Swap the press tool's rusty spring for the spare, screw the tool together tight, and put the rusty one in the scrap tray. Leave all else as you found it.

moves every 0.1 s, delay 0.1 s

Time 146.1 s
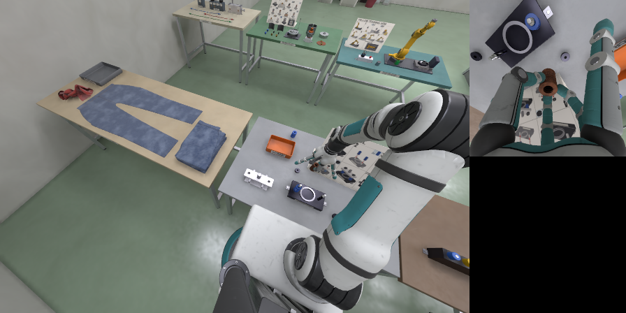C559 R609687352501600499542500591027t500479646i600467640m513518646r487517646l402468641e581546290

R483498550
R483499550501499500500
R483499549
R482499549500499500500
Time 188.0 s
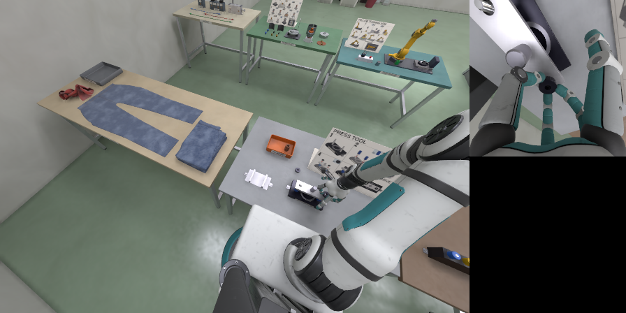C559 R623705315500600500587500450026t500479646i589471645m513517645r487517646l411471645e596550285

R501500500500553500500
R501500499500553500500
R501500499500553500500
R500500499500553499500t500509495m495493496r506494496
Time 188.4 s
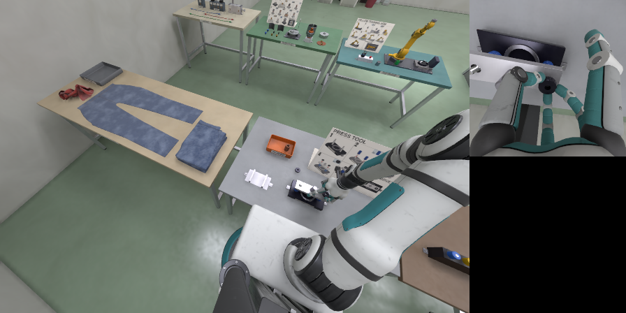C559 R623705315500600500528500404027t500479646i589471645m512517645r487517646l411471645e596550285

R501500499500549499500t500504498m498497498r502497498
R501500499500540500500t500499500m500500499r499500500
R501499499500513500500m500501500
R500498499500484500500t500499500r499500500
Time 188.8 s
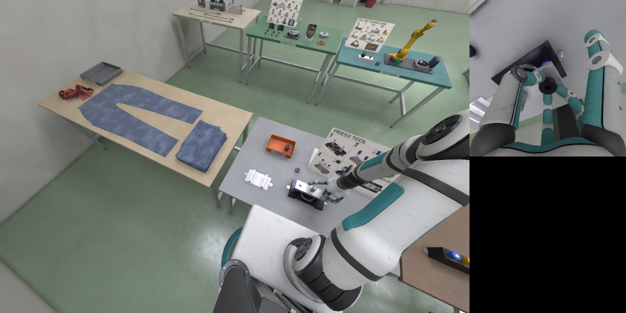C559 R624705315500600500459500409028t500479646i589471645m513518645r486519646l411471645e596550285

R500498499500462500500t500499500m501500500
R500498499500452500500t500498500m502501500r500502500
R500498499500448500500t500498500
R500498498500448500500m501501500
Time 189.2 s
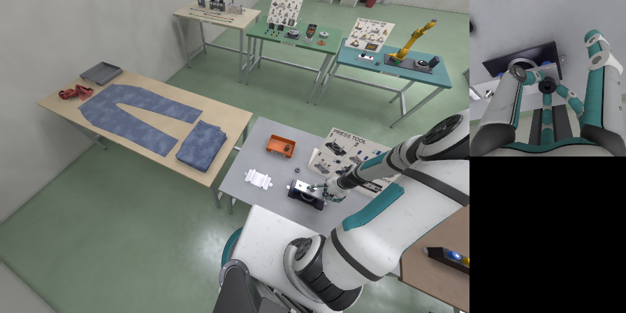C559 R624705315500600499502499400031t500477646i589471645m514519645r485519647l411471645e596549285

R500499498501448500500t500499500i504499498l496499498
R500499499501448501500t500498501i513496492m500501501r499501500l486496492
R499499499500447500500i518494489m501501501l484495491
R499499499500447500500i515495490m501501501l485495490
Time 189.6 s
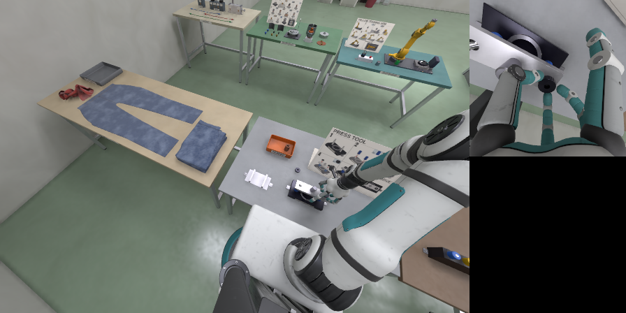C559 R624705315500600500571500430034t500475646i593470643m515520645r485521647l407470643e595549284

R500500499500448500500t500499500i511496491l489496492
R500500499500448500500i507498494l492497493
R500499499500448500500i505498495m500501500
R500499499500448500500
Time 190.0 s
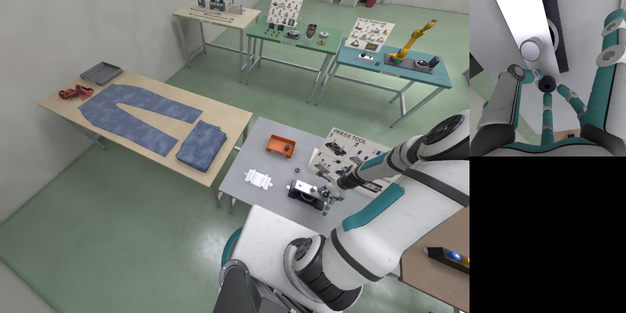C559 R623705315500600500600500499037t500473647i610465632m515521646r484521647l390464632e595549284

R500499498500448500500
R500499498500447500500l499500499
R500499499500447500500
R499500499500448500500i501500500
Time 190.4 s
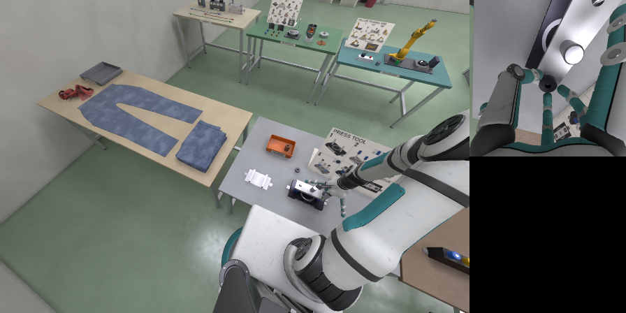C559 R623705315500600500572500569037t500473646i612464629m515522646r484521647l388464630e595549284

R499500499500448500500
R500499499500448500500
R500499499500448500500
R500499499500448500500
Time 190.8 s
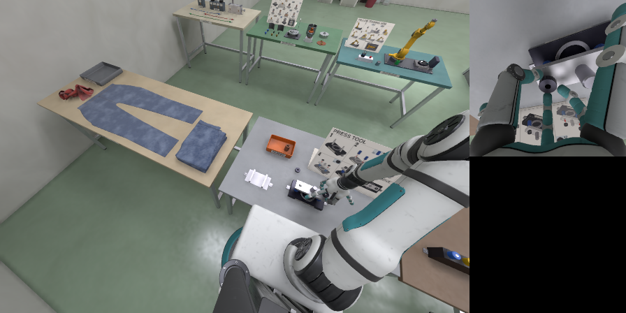C559 R623705315500600500503500600037t500473646i613463629m515522646r484521647l387464629e595549284

R500499499500447500500
R500499499500447500500
R500499499500448500500
R500499499500447500500
